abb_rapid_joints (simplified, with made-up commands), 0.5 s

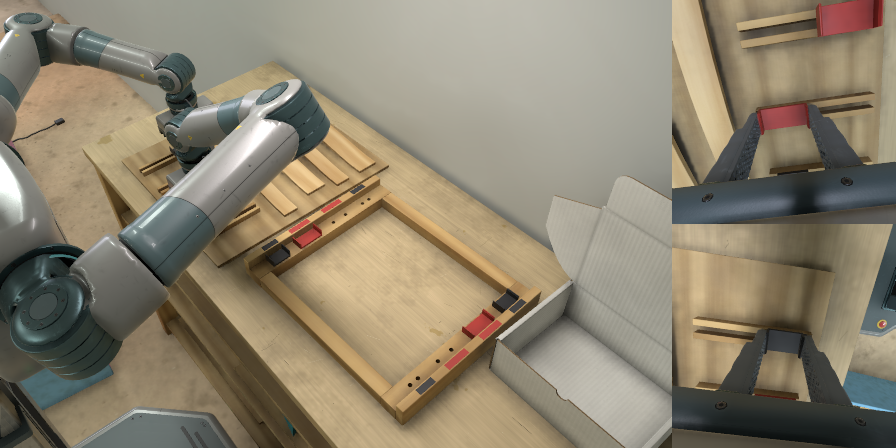R joints 103 -7 -115 105 -83 62 16, 434 136 39, 0 -1 -100, -100 -1 0, 44. L joints 84 61 -95 119 -98 82 -31, 510 338 40, 0 0 -100, -100 -1 0, 59. Torso joints 723. Base. Camera 81 -837 1033, 40 57 -72, 79 -62 -5
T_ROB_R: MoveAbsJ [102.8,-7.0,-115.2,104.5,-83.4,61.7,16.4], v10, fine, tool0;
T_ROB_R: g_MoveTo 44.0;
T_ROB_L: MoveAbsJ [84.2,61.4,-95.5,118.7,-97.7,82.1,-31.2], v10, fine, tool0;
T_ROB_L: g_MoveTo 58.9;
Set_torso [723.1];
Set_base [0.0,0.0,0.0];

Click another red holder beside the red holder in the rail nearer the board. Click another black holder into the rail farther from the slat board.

T_ROB_R: MoveAbsJ [108.2,-3.5,-110.1,107.3,-77.7,65.1,14.2], v150, fine, tool0;
T_ROB_R: g_MoveTo 34.1;
T_ROB_L: MoveAbsJ [88.1,62.0,-93.0,119.9,-93.4,86.4,-31.1], v80, fine, tool0;
T_ROB_L: g_MoveTo 49.0;
Set_base [0.1,-0.1,0.0];
